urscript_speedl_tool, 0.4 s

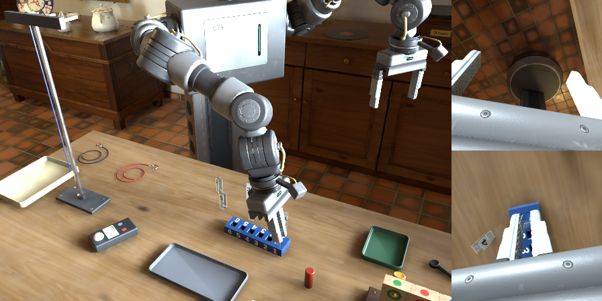R 96 614 662, 21 97 -14, -56 0 -83, 12. L 403 408 915, 0 100 0, -92 0 -38, 110. Camera 660, -2 51 86, 100 4 0

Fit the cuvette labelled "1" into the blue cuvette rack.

speedl(in_tool([-0.004, 0.000, 0.019, 0.00, 0.00, 0.00]), a=5) # right
rq_move(235) # right
speedl(in_tool([0.000, 0.000, 0.000, 0.00, 0.00, 0.00]), a=5) # left
rq_move(0) # left
